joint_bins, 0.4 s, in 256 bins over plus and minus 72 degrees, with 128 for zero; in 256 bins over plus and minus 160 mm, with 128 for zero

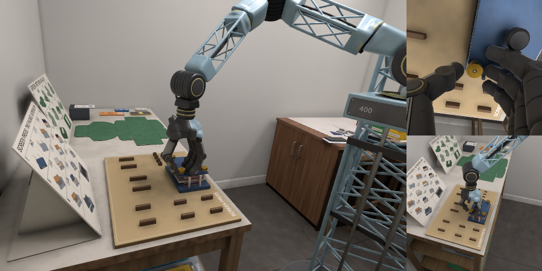R joints 69 66 47 99 -66 47 -164, 607 -398 93, 0 0 -100, -100 7 0, 31, tips 0 -28 176, 30 26 178, 0 26 178, -30 25 178. Torso joints 715. Camera 1022 240 472, -58 -75 -32, -81 58 9

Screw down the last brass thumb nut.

128 128 128 128 128 128 128 32 128 134 128 128 123 128 128 123 128 128 121 128 128
